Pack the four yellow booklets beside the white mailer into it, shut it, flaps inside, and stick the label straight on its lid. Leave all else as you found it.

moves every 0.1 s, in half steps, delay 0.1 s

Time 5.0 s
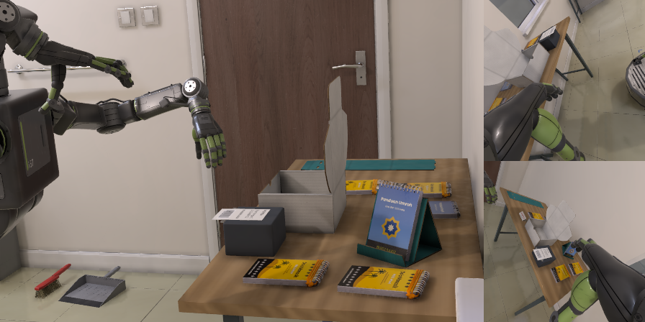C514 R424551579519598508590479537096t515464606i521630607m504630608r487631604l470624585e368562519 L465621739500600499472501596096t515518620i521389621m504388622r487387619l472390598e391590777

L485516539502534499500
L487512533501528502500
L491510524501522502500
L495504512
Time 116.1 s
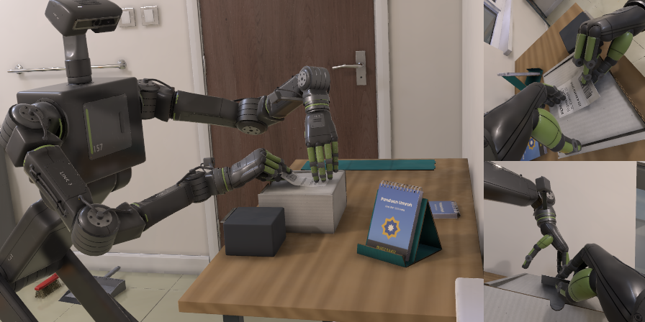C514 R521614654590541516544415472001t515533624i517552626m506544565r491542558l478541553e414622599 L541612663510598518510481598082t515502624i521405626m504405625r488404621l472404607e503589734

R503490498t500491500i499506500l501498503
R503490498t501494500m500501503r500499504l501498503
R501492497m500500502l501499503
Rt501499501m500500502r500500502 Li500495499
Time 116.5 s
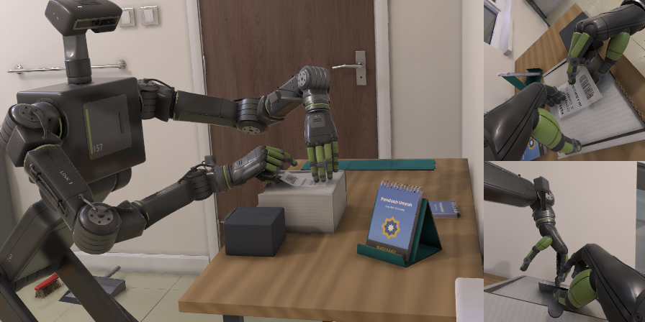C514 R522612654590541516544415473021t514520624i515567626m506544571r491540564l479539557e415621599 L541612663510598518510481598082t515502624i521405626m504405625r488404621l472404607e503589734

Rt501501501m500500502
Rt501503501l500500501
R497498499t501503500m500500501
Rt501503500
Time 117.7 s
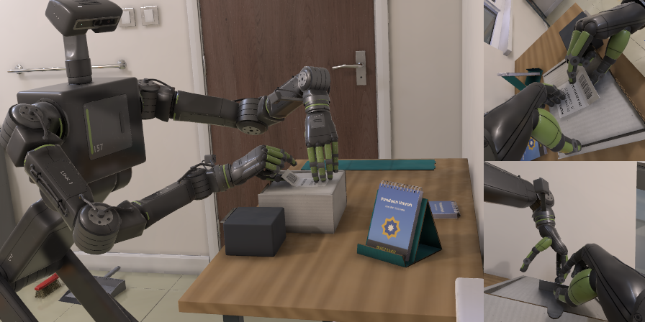C514 R522612654590541516544415472016t515524624i515566625m507544574r491540565l479538559e414621599 L541613662510598518510481598083t515502624i521403624m505405625r488404621l472404607e503589734

R493496500 Li500497500
R493496500 Li500498500
R495498499t500502501 Li500499500
R496500500 Li500500501
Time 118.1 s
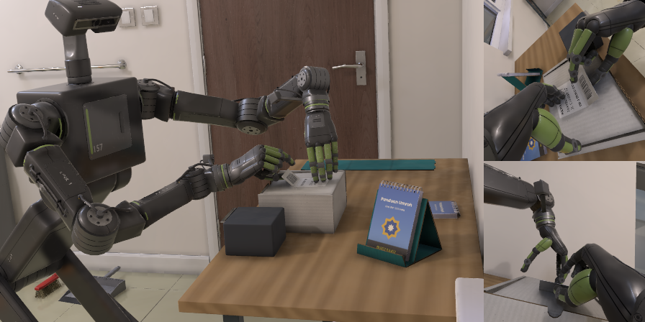C514 R521612654590541516544415472015t516525624i515566625m507544574r491540565l479538559e414621599 L541612662510598518510481598083t515502624i521402625m504405625r488404621l472404607e503589734

R496500500
R496498500 Li500501500
R495498499
R493498500 Lm500498500
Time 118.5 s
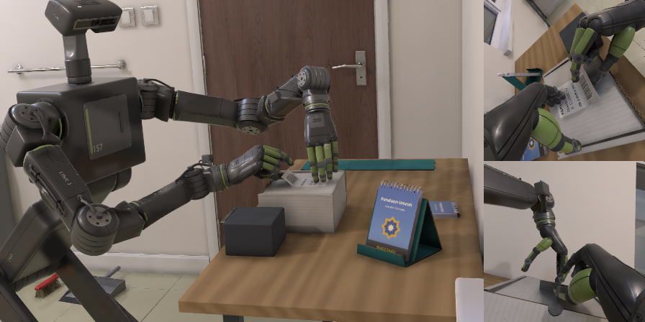C514 R520612654590541516544415472013t516527625i515566625m507544574r491540565l479538559e414621599 L541612662510598517510482598083t515502624i521402626m504405626r488404621l472404607e503589734

R494498501 Li500502500
R494498501
R494498501
R492498502 Li500503501m500497500
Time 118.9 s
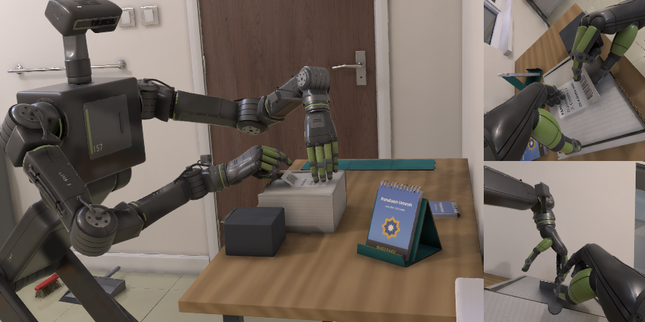C514 R519612655590541516544415472013t516527625i515566625m507544574r491540565l479538559e413622599 L541612662510598517510482598083t515502624i521403625m504405625r488404621l472404607e502589734

R492498502
R492498502
R494498501 Li500504500
R491500501
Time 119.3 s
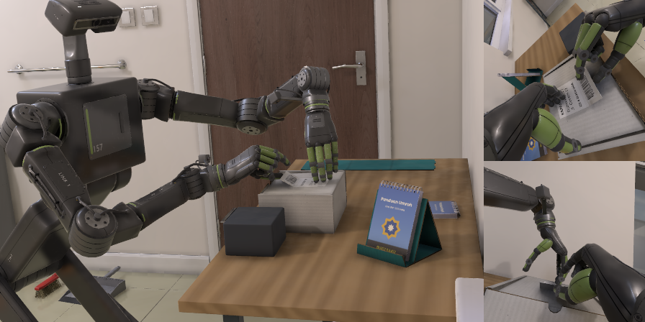C514 R518612655590541516544415472013t516527625i515566625m507544574r491540565l479538559e412622599 L541612662510598517510482598083t515502624i521403625m504404625r488404621l472404607e502589734

R489498502
R484496505e497498495
R480494505e496498493
R481494504e494500497
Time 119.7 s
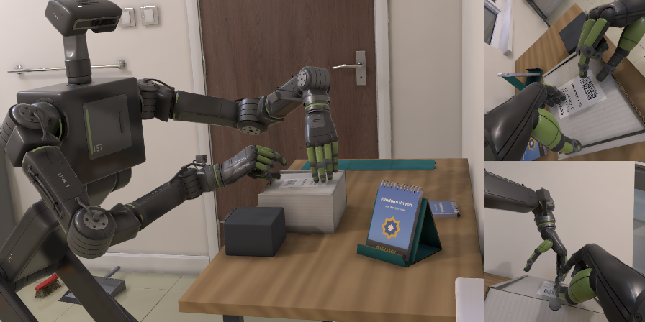C514 R516612656590541516544415472013t516527625i515566625m507544574r491540565l479538559e412622598 L541612662510598517510481598082t515502624i521405625m504404625r488404621l472404607e502589734

R486498504e495502499
R490498503 Li499502501
R496498500 Li499501501
hold
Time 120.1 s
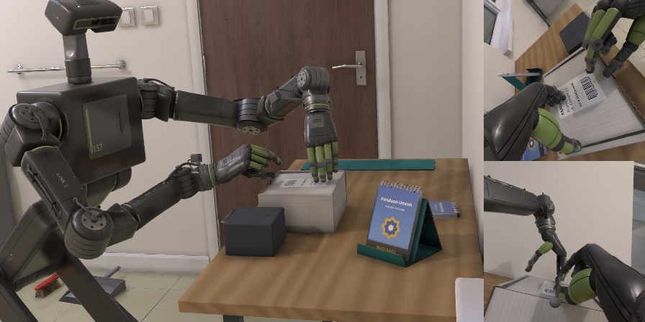C514 R512611657590541516544415473013t516527625i515566625m507544574r491540565l479538559e410623597 L541612662510598518510481598082t515502624i521406625m504404625r488404621l472404607e503589734

hold
R498484497t499495500i500505500 L499500503i500501500
R494468494t499483500i500517500 L495492503m501499500
R491452489t500473500i500527500 L479486508
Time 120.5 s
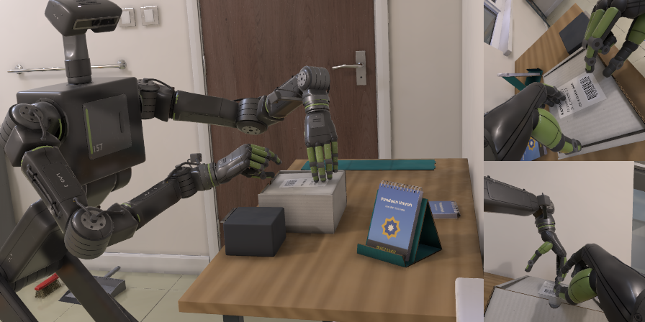C514 R513610656590541516544415472014t515526625i515567625m507544574r491540565l479538559e411622597 L541612662510598518510481598082t515502624i521405626m504404625r488404621l472404607e503589734

R485442483e507468473 L463484512502498499500i500499500
R474438464501500506500 L457494514m500501500e500504528
R468444445503500512500t500496499 L460506511e497510527
R461450430505500516500 L475510505i500499500
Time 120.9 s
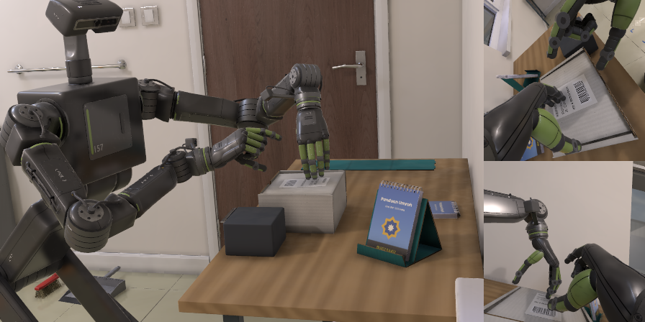C514 R510599652589543516546416472053t515500625i515593626m507544574r491540565l479538559e411615591 L535611665510598519509480598083t515502624i521405626m505403625r488404621l472404607e502590738

R456454421507500519500 L487512501
R457454418505500520500e446428432 L496508500
R457456423505500520500e443424438
R465464437505500516500e448436454 L497498502i501499499
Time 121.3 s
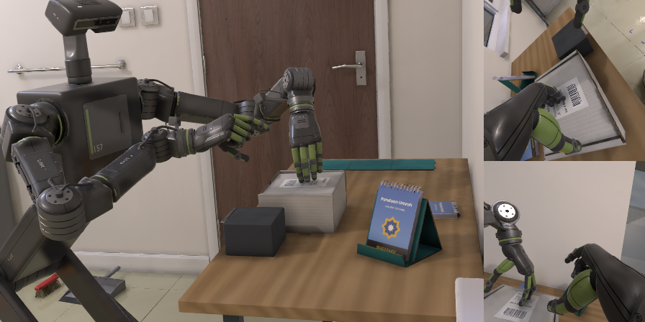C514 R501589635582554518557424469055t515499624i515594626m507544574r491540565l479538559e402602577 L531613665510598518509481598082t515502624i520405626m504404625r488404621l472404607e502592740

R475474457504500511500 L492490502
R487486478 L479486508
R494494494 L465486511
L461496513
